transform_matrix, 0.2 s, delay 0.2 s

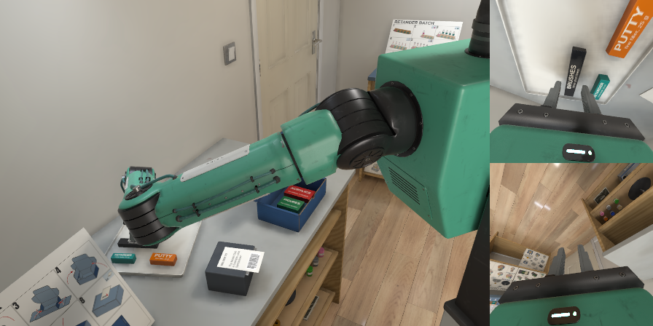R 436 -301 939, 38 0 -92, -1 100 0, 26. L 542 688 880, 13 25 -96, -90 43 -1, 41. Base. Camera -440 587 1649, 83 -23 -52, -31 -95 -7
right matrix: -0.924 -0.008 0.383 0.436 -0.008 1.000 0.002 -0.301 -0.383 -0.001 -0.924 0.939; gripper: 0.026
left matrix: -0.411 -0.903 0.126 0.542 -0.866 0.430 0.254 0.688 -0.283 -0.005 -0.959 0.880; gripper: 0.041
base: 0.000 0.000 0.000

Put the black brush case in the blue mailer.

left matrix: -0.411 -0.903 0.126 0.542 -0.866 0.430 0.253 0.690 -0.283 -0.005 -0.959 0.842
